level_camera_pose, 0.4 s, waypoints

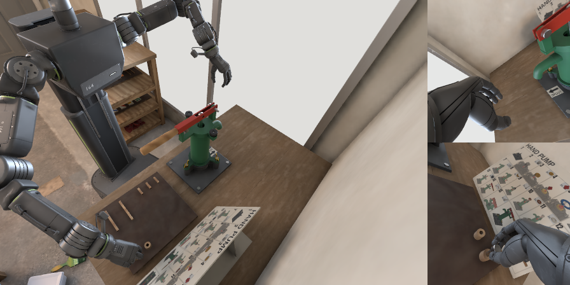R -210 774 147, 0 100 0, 99 0 -15, 11, tips 13 28 105, 20 51 105, 6 52 106, -8 33 49, -18 34 44. L 63 529 784, 0 100 0, -87 0 50, 35, tips 12 -16 105, 18 -63 105, 3 -63 105, -10 -63 102, -23 -64 91. Base. Camera 839, 6 77 64, 100 -7 0
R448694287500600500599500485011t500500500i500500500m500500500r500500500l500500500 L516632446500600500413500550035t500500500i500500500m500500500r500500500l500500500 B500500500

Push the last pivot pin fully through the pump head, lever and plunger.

R451682294505599490599494489000t502516495i499493497m499492496r500501499l500500499 Lr500500499
